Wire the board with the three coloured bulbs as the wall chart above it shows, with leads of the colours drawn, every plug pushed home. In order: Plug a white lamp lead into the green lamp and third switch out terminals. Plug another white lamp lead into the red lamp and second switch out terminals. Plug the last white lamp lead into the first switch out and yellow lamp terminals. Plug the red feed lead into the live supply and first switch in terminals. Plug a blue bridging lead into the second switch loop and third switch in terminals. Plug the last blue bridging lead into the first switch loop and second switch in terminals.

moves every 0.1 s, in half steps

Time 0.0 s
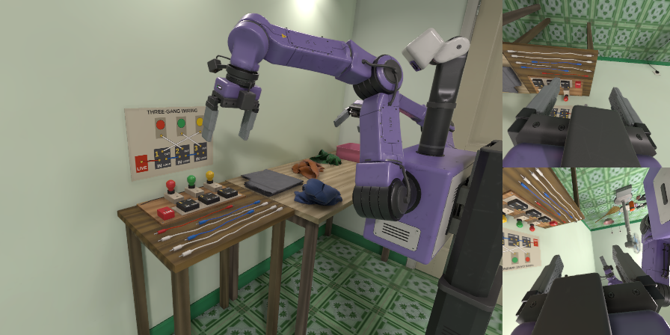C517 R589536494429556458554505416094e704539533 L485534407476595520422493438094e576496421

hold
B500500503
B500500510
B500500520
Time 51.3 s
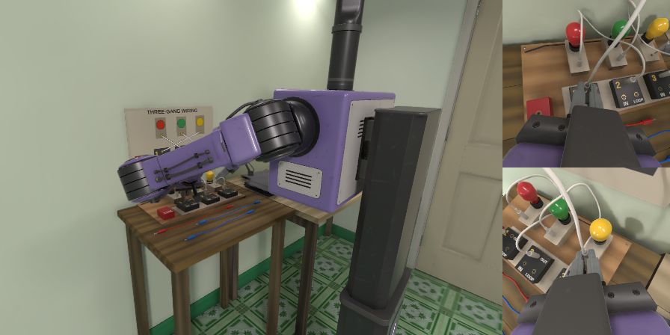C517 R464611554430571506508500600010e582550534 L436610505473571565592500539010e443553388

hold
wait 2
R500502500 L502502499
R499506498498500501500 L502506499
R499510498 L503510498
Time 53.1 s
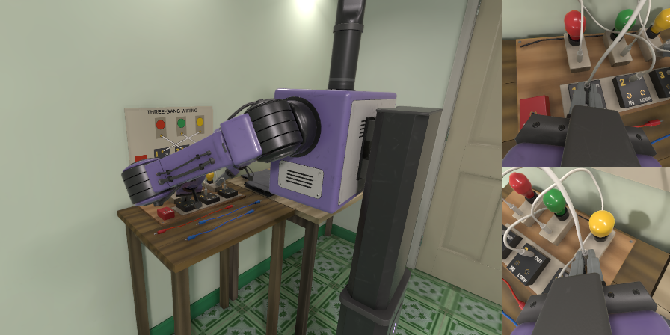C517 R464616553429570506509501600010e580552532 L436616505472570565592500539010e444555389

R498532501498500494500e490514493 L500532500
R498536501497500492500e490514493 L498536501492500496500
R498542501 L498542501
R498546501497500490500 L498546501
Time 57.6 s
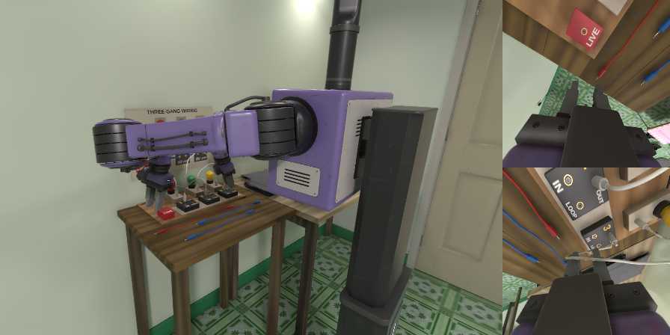C517 R481609526522591535450480584026e550535526 L418606460481598496587515453030e436533379

R508522417503480450500e419518428 L464490437464530509500
R505528419501480452500e420526420 L462490436464530509500
R504534422501482452500e423534410 L465492436464530509500
R503536420500484453500e430542402 L471494437466528508500
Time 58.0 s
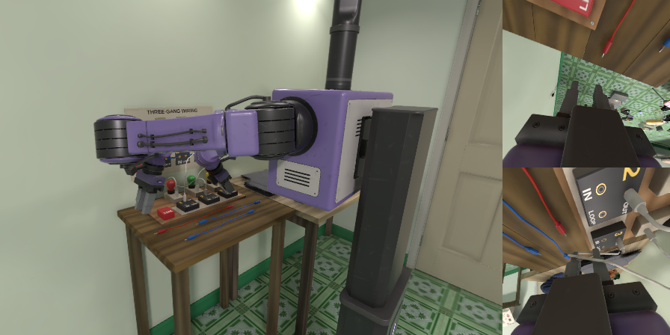C517 R481612521540579546436487576026e537538514 L412605452475595480577507436030e436531380

R504538422497488460500 L478500444470524507500
R504536425496490468500 L487502452476520505500
R506534434492496479500 L494506465485514504500
R506530441489500488500 L501506477
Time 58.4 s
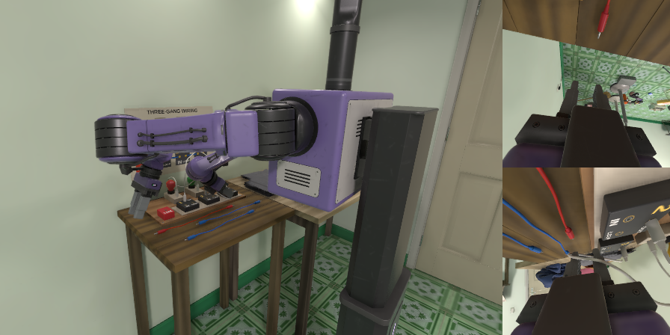C517 R480616518549568554429494571026e529543501 L409606446470591471569500428030e436531381

L502504486
hold
R507514452486506498500
hold
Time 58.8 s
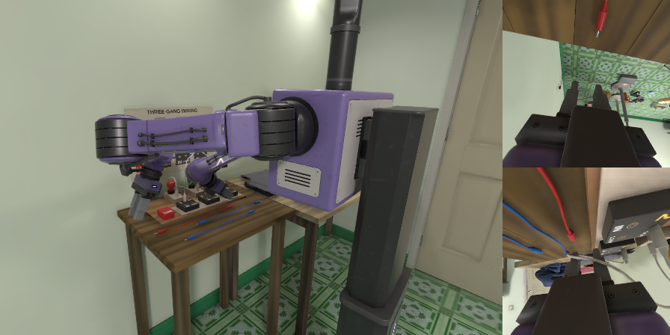C517 R480617517550567555429496570026e529545499 L410607445470591470569499428030e436531381

hold
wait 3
L503494488
L504494485
L504494485
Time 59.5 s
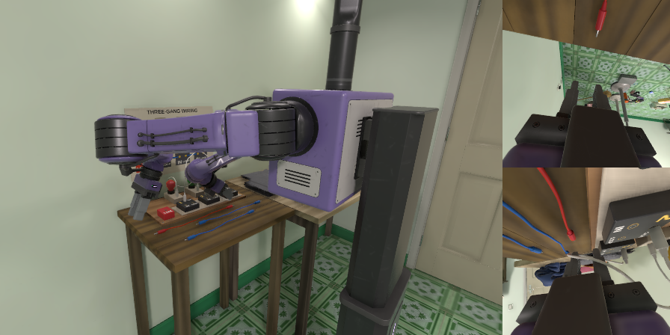C517 R480617517550567555428496570026e528545498 L410607445470591470569499428030e435531380

hold
hold
L501496492
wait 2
R505510454
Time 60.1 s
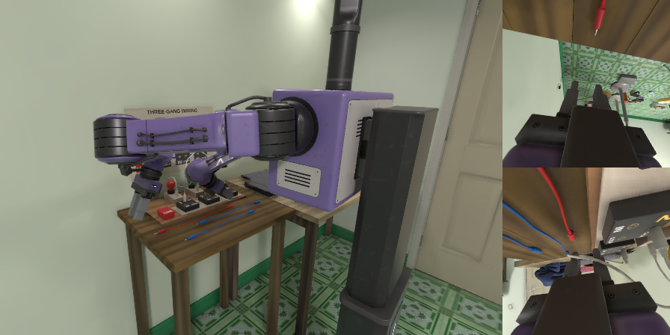C517 R480617517550567555428496570026e528545498 L410607444470591470569499428030e435531379

R506506458
R504498465
R503490473
R500480483
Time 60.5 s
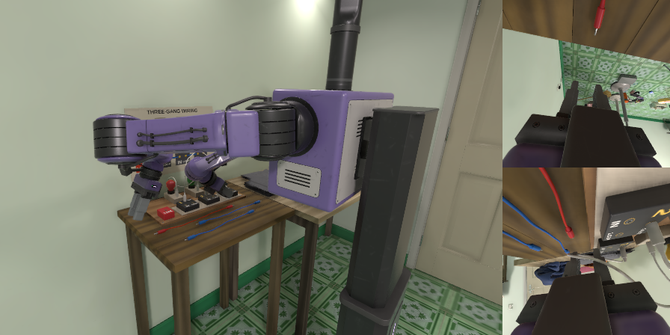C517 R480615518550568554429497570027e528544499 L410607444470591470569500428030e435531379

R498474494
R497468502
R496466511
R496466515
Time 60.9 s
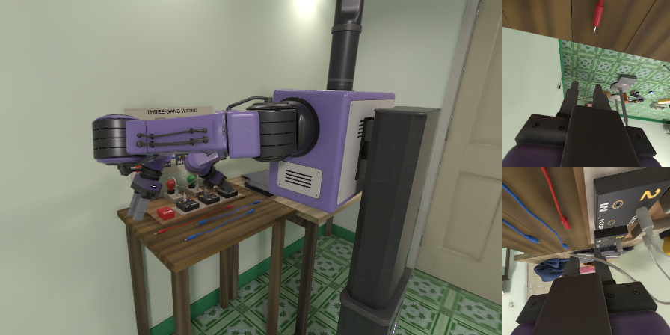C517 R479610520551569551430499571030e529541501 L410606443470591471569500428030e436531379

R496468518
R497476520e504494509
R499484516
R500492510 L501500502
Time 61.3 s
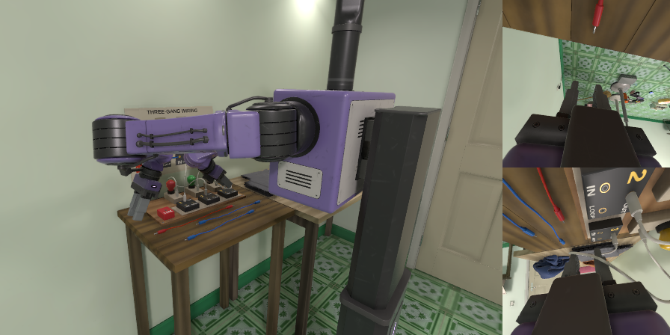C517 R478606523551570549431500572030e529539502 L410606443470591471569500428030e436531379

hold
R497500500 L500500500
R499500498
hold
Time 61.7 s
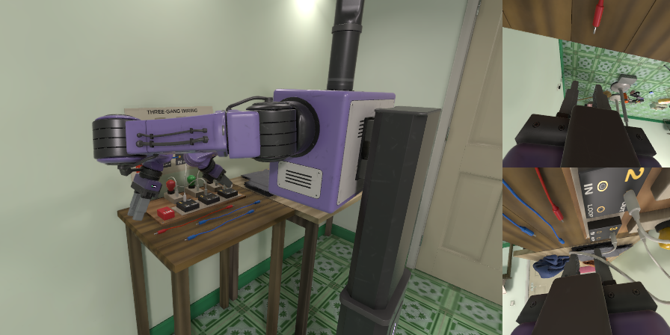C517 R478605523551570549431500572030e529539502 L410606443470591471569500428030e435531380

hold
R500496503
R497490510
R495478521
R493468530
